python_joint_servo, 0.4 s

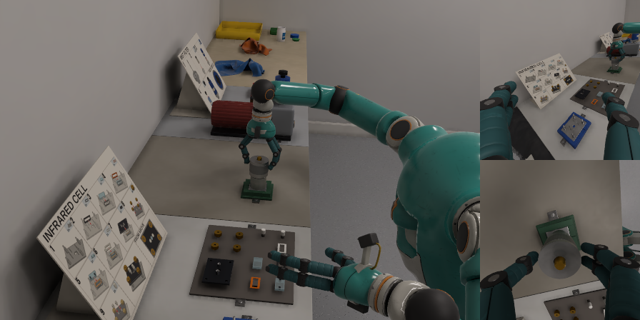R joints 71 87 -26 101 92 -104 -127, 490 -396 110, 0 0 -100, -94 35 0, 64, tips 0 -41 146, 12 39 146, -12 39 147. L joints 33 57 53 113 -69 80 -131, 460 369 313, 65 -75 -16, -75 -59 -29, 126, tips 0 75 145, 12 -74 147, -12 -74 147. Torso joints 363. Base. Camera 604 1105 869, -3 -89 -45, -100 2 3
right.servo_j([1.236, 1.513, -0.456, 1.760, 1.607, -1.810, -2.217])
right.gripper.move(0.064)
right.move_thumb(0.000, -0.041, 0.146)
right.move_index(0.012, 0.039, 0.146)
right.move_middle(-0.012, 0.039, 0.147)
left.servo_j([0.583, 0.997, 0.930, 1.971, -1.198, 1.400, -2.282])
left.gripper.move(0.126)
left.move_thumb(0.000, 0.075, 0.145)
left.move_index(0.012, -0.074, 0.147)
left.move_middle(-0.012, -0.074, 0.147)
torso.move(0.363)
base.move(0.000, 0.000, 0.000)

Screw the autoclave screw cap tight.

right.servo_j([1.235, 1.512, -0.453, 1.761, 1.606, -1.812, -2.311])
right.gripper.move(0.059)
right.move_thumb(0.000, -0.037, 0.146)
right.move_index(0.012, 0.035, 0.146)
right.move_middle(-0.012, 0.035, 0.147)
